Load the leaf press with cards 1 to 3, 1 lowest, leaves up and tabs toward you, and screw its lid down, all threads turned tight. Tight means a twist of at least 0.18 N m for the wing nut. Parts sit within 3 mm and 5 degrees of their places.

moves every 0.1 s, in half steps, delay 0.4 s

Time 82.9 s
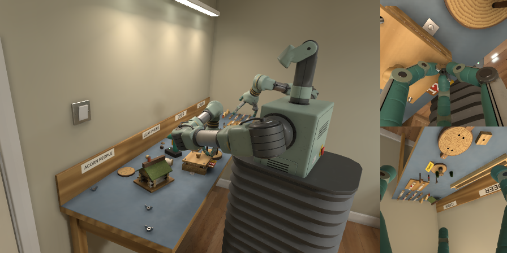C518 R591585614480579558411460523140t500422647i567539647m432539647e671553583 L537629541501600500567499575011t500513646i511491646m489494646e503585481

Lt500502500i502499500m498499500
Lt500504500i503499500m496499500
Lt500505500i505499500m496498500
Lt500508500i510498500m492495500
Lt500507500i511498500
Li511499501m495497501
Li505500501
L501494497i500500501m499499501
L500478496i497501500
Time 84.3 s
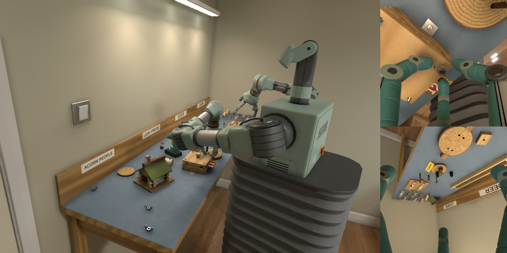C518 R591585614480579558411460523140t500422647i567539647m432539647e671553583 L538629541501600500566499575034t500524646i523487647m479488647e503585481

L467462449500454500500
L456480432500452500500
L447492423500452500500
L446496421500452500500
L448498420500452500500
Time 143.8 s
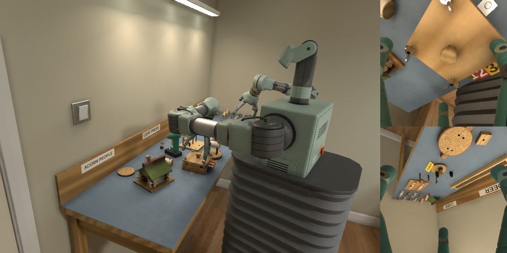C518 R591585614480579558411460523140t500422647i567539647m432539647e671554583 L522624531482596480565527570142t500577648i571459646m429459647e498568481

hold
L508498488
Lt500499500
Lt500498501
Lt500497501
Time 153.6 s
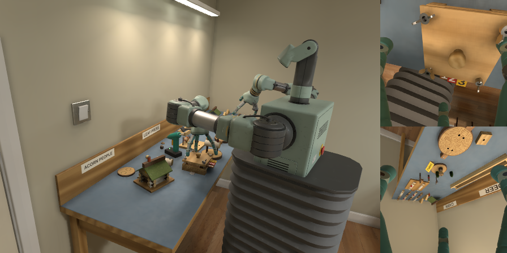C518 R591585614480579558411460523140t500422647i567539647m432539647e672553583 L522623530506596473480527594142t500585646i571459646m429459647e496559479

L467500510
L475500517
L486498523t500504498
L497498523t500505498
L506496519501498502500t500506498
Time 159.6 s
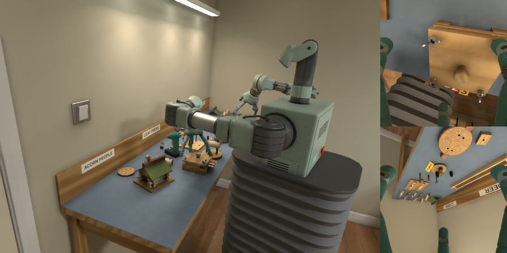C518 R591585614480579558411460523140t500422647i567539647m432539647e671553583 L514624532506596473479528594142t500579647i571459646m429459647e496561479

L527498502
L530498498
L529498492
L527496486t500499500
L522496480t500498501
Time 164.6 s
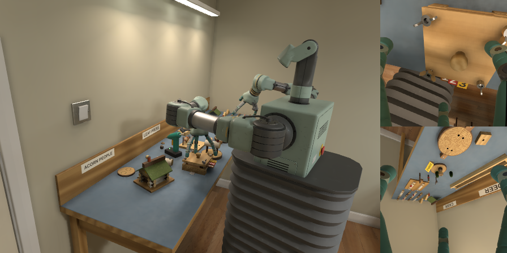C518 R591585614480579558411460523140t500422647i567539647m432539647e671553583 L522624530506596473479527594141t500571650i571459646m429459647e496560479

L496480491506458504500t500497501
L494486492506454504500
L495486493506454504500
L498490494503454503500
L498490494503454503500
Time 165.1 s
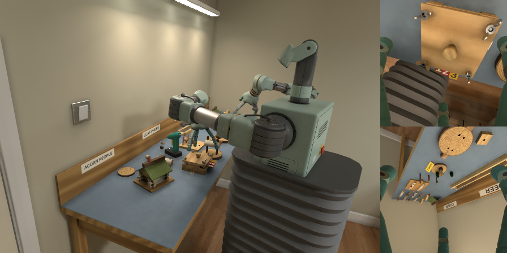C518 R591585614480579558411460523140t500422647i567539647m432539647e671553583 L523617534508596475469527591142t500585646i571459646m429459647e498555481

L498492494503454501500
L495494493504454500500
L495498493504454498500
L495498493502454499500
L495498493502454499500
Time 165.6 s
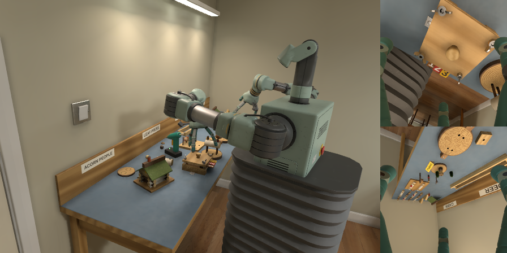C518 R591585614480579558411460523140t500422647i567539647m432539647e672553583 L522615533512598482440522577142t500582647i571459646m429459647e494551477

L496498495502454499500
L498498494502454499500
L497500493501454497500
L497502493500454496500
L495506493499454494500
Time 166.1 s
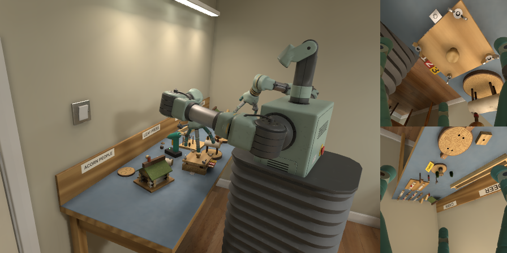C518 R591585614480579558411460523140t500422647i567539647m432539647e672553583 L521615533518598489417521552142t500582647i571459646m429459647e491549472

L495506493499454494500
L495508493498456494500e491496484
L497506493498456494500
L498506494498460496500
L498504494500466496500
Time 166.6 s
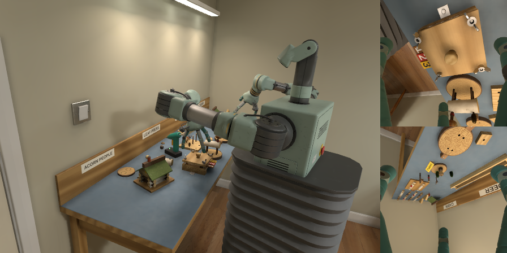C518 R591585614480579558411460523140t500422647i567539647m432539647e672553583 L520615533522597496405523520142t500582647i571459646m429459647e487548467

L498512494501476497500
L498522496
L501530497
L501530497500498500500
L501520497
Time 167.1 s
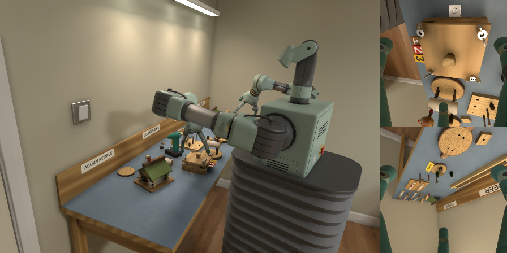C518 R591585614480579558411460523140t500422647i567539647m432539647e672553583 L520617532526596503404526490142t500582647i571459646m429459647e485547464

hold
hold
hold
hold
hold
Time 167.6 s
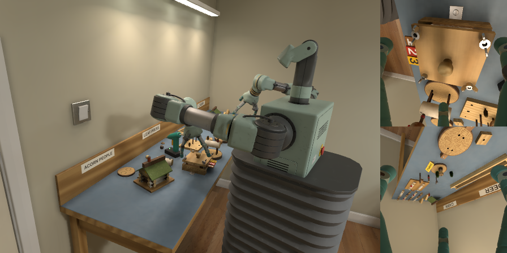C518 R591585614480579558411460523140t500422647i567539647m432539647e672553583 L519623532527596504405527483142t500582647i571459646m429459647e484551463

hold
hold
hold
hold
hold
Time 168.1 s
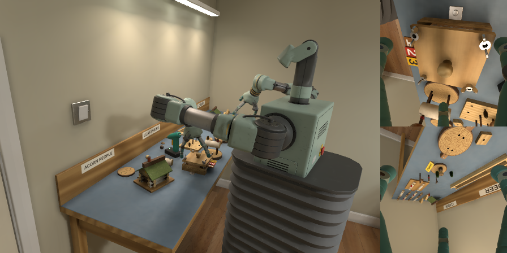C518 R591585614480579558411460523140t500422647i567539647m432539647e672553583 L519623532527596505405527484142t500582647i571459646m429459647e484551463

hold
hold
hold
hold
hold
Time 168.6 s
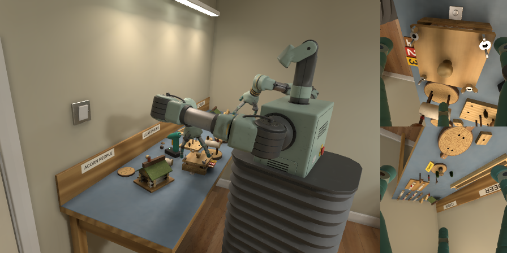C518 R591585614480579558411460523140t500422647i567539647m432539647e672553583 L519623532527596505405527484142t500582647i571459646m429459647e484551463

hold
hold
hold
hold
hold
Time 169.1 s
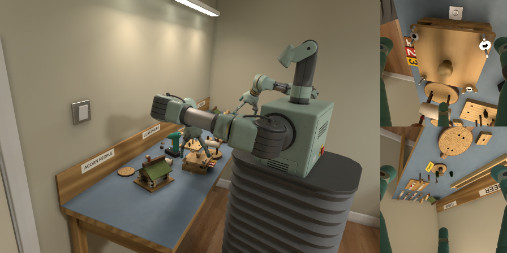C518 R591585614480579558411460523140t500422647i567539647m432539647e672553583 L519623532527596505405527484142t500582647i571459646m429459647e484551463

L511496504
L519496514502502499500
L527496517
L526498515
L527498506
L527498502
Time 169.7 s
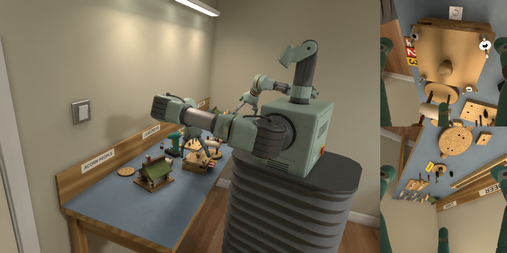C518 R591585614480579558411460523140t500422647i567539647m432539647e672553583 L519623532527596505405527484142t500582647i571459646m429459647e484551463

L523496492t500496501
L517496484
L511498476t500495502
L505498472
L502498469
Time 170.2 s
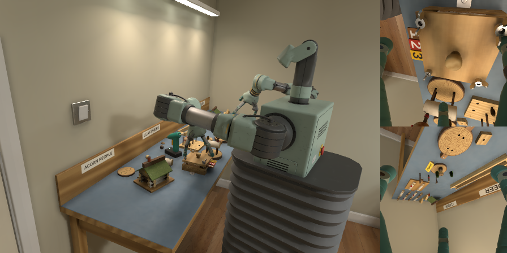C518 R591585614480579558411460523140t500422647i567539647m432539647e672553583 L525623535527596505405527485142t500585646i571459646m429459647e487551467

L497498468
L489498470
L482498473
L475498478t500502499
L472498486t500503499
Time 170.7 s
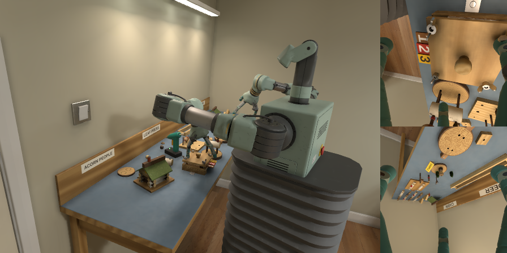C518 R591585614480579558411460523140t500422647i567539647m432539647e672553583 L527623532527596505405528485142t500580647i571459646m429459647e485551465

L472500495t500505498
L476500504t500506498
L481500512t500507497
L486498519t500507497
L493496525
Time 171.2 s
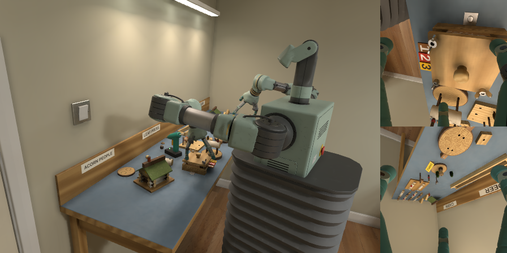C518 R591585614480579558411460523140t500422647i567539647m432539647e671553583 L524623527527596505405528485142t500577648i571459646m429459647e483551460

L498496527t500504498
L505498526e518500532
L510498524t500501500
L517498519500502500500t500498501
L523496512t500496502
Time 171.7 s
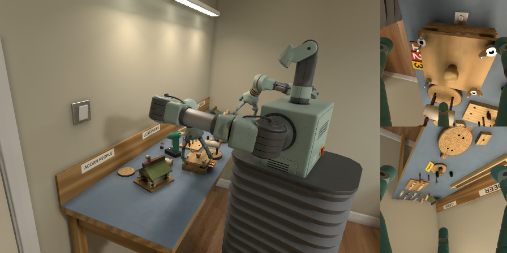C518 R591585614480579558411460523140t500422647i567539647m432539647e671553583 L521623530528596505405528484142t500583646i571459646m429459647e483552461

L527498506t500495503
L525498498t500494503
L521498489t500493503
L515498480t500493503
L511498474t500493502
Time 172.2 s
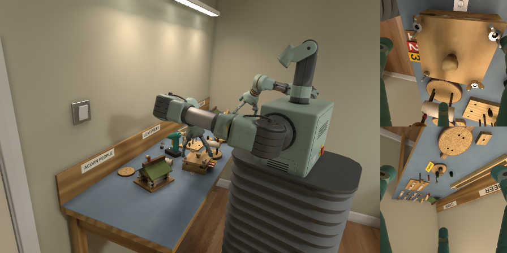C518 R591585614480579558411460523140t500422647i567539647m432539647e672553583 L523623535527596504405528484142t500587644i571459646m429459647e486551467

L504498470t500494502
L500498470
L494498470
L486498471t500501500
L480498474
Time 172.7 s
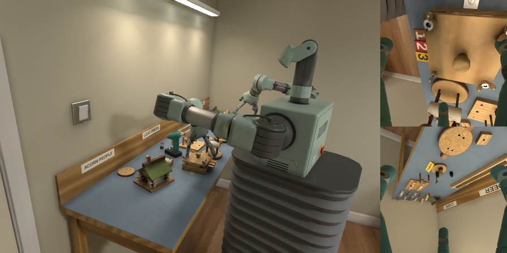C518 R591585614480579558411460523140t500422647i567539647m432539647e672553583 L527624534527596504405528485142t500582647i571459646m429459647e486551467

L477498482t500504499
L474498489t500505498
L475498498t500506497
L476498506t500507497
L485498515t500507497
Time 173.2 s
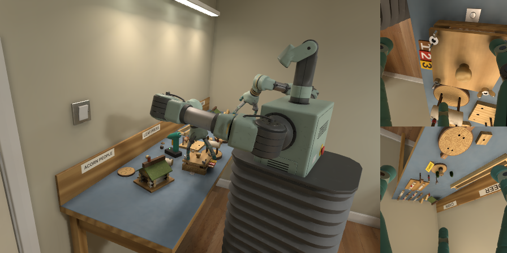C518 R591585614480579558411460523140t500422647i567539647m432539647e672553583 L526623528528596504405528485142t500577649i571459646m429459647e483550462

L490498522t500506498
L498498525
L502498525
L508496525
L512496523
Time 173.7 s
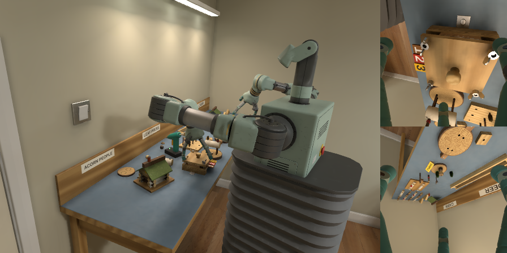C518 R591585614480579558411460523140t500422647i567539647m432539647e671553583 L521624528528596504405528484142t500581647i571459646m429459647e483551460

L513496514t500498501
L507498506t500497501
Lt500495502
Lt500494502
Lt500494502
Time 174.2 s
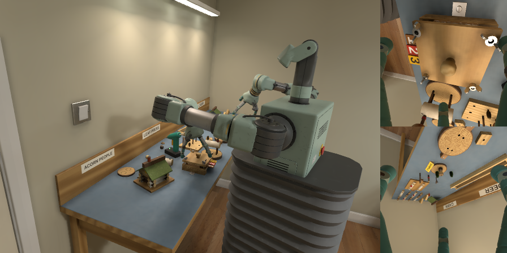C518 R591585614480579558411460523140t500422647i567539647m432539647e672553583 L521624534527596504405528484142t500587645i571459646m429459647e485552465

Lt500494502
Lt500495502
Lt500495502
hold
L508498499
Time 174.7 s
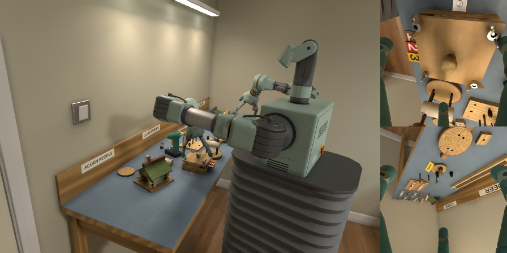C518 R591585614480579558411460523140t500422647i567539647m432539647e672553583 L522624535527596504405528485142t500584646i571459646m429459647e486552466

L516498502t500496502
L522498501
L525496498
L522498491
L516498482
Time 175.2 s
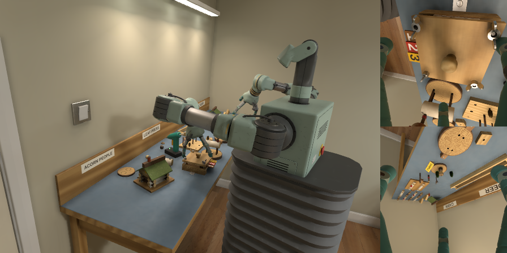C518 R591585614480579558411460523140t500422647i567539647m432539647e672553583 L522624535527596504405528485142t500582646i571459646m429459647e486552466

L509498475
L503498471t500499500e493494488
L500498470
L496498469t500501499
L490498472t500502499
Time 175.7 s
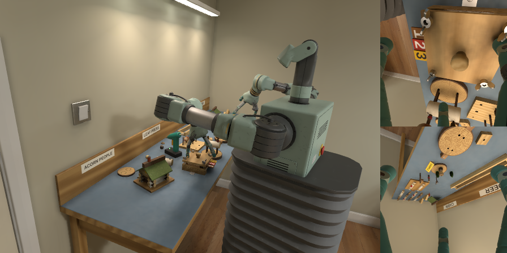C518 R591585614480579558411460523140t500422647i567539647m432539647e672553583 L527624535527596504405528485142t500580648i571459646m429459647e487552467

L482498473t500503499
L476498480t500504498
L472498486t500505498
L472498497
L476498506t500506498
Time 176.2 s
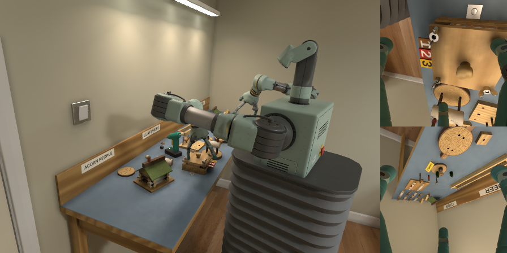C518 R591585614480579558411460523140t500422647i567539647m432539647e672553583 L527624529528596504405528485142t500578648i571459646m429459647e484550463

L483498516t500506498
L492498521
L497498523t500504498
L502498525
L507496525
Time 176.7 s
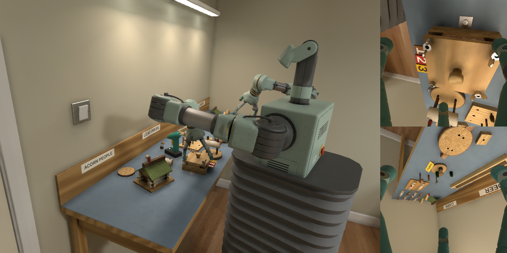C518 R591585614480579558411460523140t500422647i567539647m432539647e671553583 L522624527528596504405528485142t500580647i571459646m429459647e482551460

L512496523
L519498518t500498501
L524498511t500496502
L528498503t500495503
L526498495t500494503
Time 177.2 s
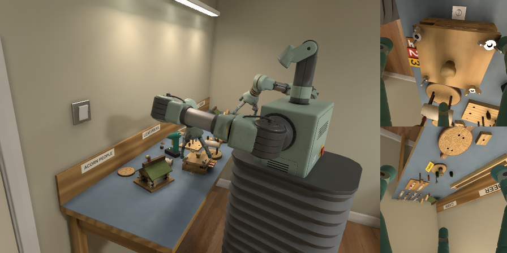C518 R591585614480579558411460523140t500422647i567539647m432539647e671553583 L521624533527596504405528484142t500586644i571459646m429459647e485552464

L520498487t500493503
L515498480t500493503
L509498475
L503498471t500495502
L497498468
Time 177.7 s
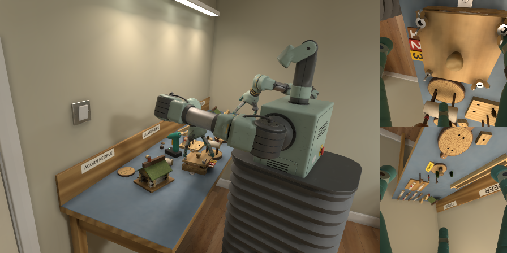C518 R591585614480579558411460523140t500422647i567539647m432539647e672553583 L525624535527596504405527485142t500586645i571459646m429459647e487552468

L493498468
L487498471
L481498476t500502499
L475498482t500504498
L472498490t500505498
